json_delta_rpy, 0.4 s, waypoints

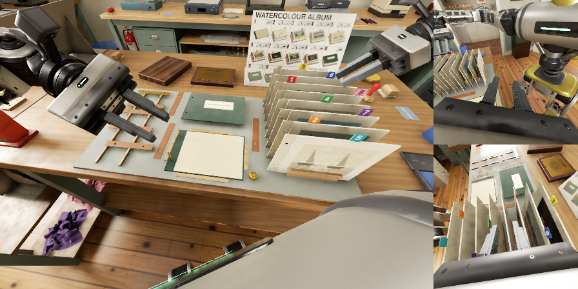R 359 -469 225, 32 62 -71, 89 -46 0, 30. L 309 7 260, -62 -71 -33, -64 70 -30, 30. Base. Head -20 52. Camera 111 -26 434, 58 -21 -79, -34 -94 0

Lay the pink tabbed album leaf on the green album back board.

{"right": {"position": {"x": 0.1, "y": 0.0, "z": 0.0}}, "left": {"position": {"x": 7.0, "y": -27.3, "z": 22.2}, "rotation": {"roll": -6.4, "pitch": 21.6, "yaw": 11.0}}}
